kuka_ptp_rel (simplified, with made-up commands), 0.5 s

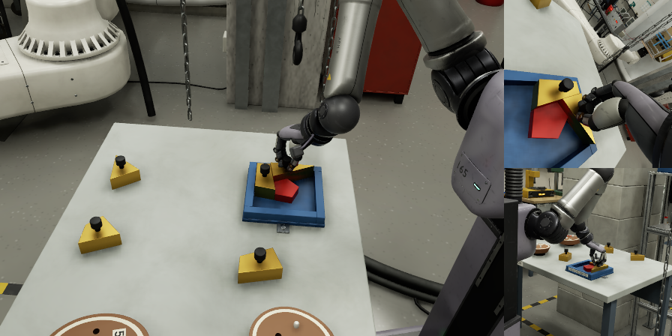R joints 150 24 17 140 -98 -63 155, 374 -215 52, 3 -1 -100, 40 -92 2, 7, tips 12 29 104, 21 49 105, 5 48 105, -8 32 50. Torso joints 766. Base. Camera 596 491 637, -16 -76 -63, -98 18 4

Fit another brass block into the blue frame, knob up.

PTP_REL {A1 -0.65, A2 -0.20, A3 -0.14, A4 -0.12, A5 -0.55, A6 0.22, A7 0.60}
GRIP(0.0)
SET_thumb({thumb_x -1.3, thumb_y -3.4, thumb_z 1.9})
SET_index({index_x 0.4, index_y 1.8, index_z 0.9})
SET_middle({middle_x 0.3, middle_y 1.2, middle_z 1.6})
